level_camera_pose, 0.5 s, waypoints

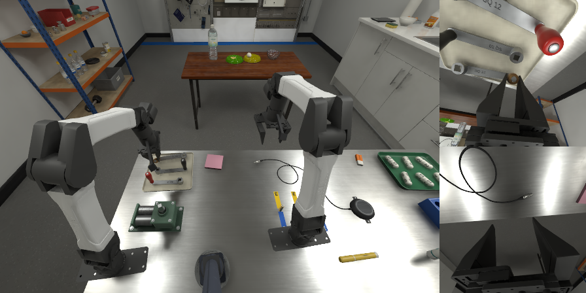R 217 527 513, -2 100 2, -99 -1 -13, 75. L -273 589 461, -4 97 23, -98 1 -21, 22. Camera 645, 0 74 68, 100 0 0
R554632378498600502401499487075 L432647365496597523402501479022

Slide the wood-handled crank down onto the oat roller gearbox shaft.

L431645370495596528402501478021
